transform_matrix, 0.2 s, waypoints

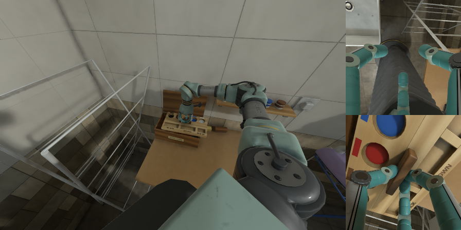R 472 -459 167, 0 -2 -100, -61 79 -2, 6, tips 0 -17 146, 3 6 146, -7 7 143. L 332 298 515, 26 0 -97, 91 -34 24, 55, tips 0 35 147, 30 -18 147, -31 -18 147. Base. Head -38 42. Camera 91 -52 718, 58 -46 -67, -61 -79 0
right matrix: -0.791 -0.612 -0.003 0.472 -0.612 0.791 -0.025 -0.459 0.018 -0.017 -1.000 0.167; gripper: 0.006; thumb: 0.000 -0.017 0.146; index: 0.003 0.006 0.146; middle: -0.007 0.007 0.143
left matrix: 0.331 0.908 0.257 0.332 0.939 -0.343 0.001 0.298 0.089 0.242 -0.966 0.515; gripper: 0.055; thumb: 0.000 0.035 0.147; index: 0.030 -0.018 0.147; middle: -0.031 -0.018 0.147
base: 0.000 0.000 0.000
head: -0.662 0.735

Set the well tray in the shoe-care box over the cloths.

right matrix: -0.790 -0.612 0.000 0.499 -0.612 0.790 -0.026 -0.442 0.016 -0.020 -1.000 0.164; gripper: 0.019; thumb: -0.002 0.013 0.126; index: -0.013 -0.020 0.126; middle: 0.015 -0.008 0.125
left matrix: 0.331 0.908 0.258 0.332 0.940 -0.342 -0.001 0.299 0.087 0.242 -0.966 0.515
